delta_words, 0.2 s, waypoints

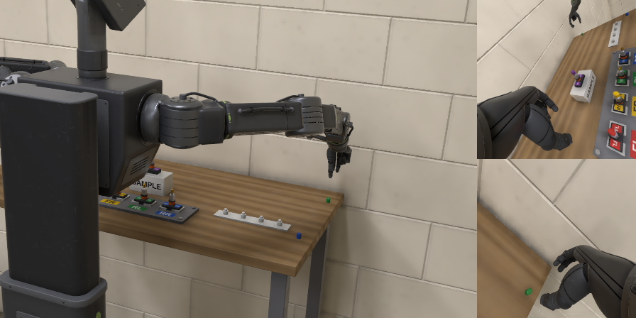R 321 605 1759, 0 100 0, 36 0 93, 51, tips 13 10 105, 20 75 106, 5 71 106, -8 33 55, -18 33 50. L -409 524 1776, 0 100 0, -83 0 -55, 28, tips 13 -11 104, 13 -68 105, 5 -37 62, -8 -33 55, -18 -33 50. Base. Camera 1567, 2 31 95, 100 -5 0

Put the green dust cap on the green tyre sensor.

R down 39 near 1 tipaway 0 close 19t500510500i500490500m500488500r500500499l500500500 L right 0 open 1t500500500i500500500m500500501r500500499l500500499 B500500500
